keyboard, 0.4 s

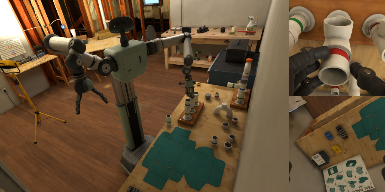R -340 498 714, 10 99 -13, 83 -1 55, 126, tips 0 -75 145, 23 74 147, 0 74 147, -23 74 147. L 315 879 1270, 18 97 -15, 52 3 85, 41, tips 0 27 144, 23 -18 145, 0 -32 147, -23 -22 146. Base. Camera 1102, -7 55 83, 99 13 0

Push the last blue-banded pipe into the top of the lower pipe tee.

L> z8 thumb 0 3 1 index 0 -9 2 middle 0 1 0 ring 0 -6 1
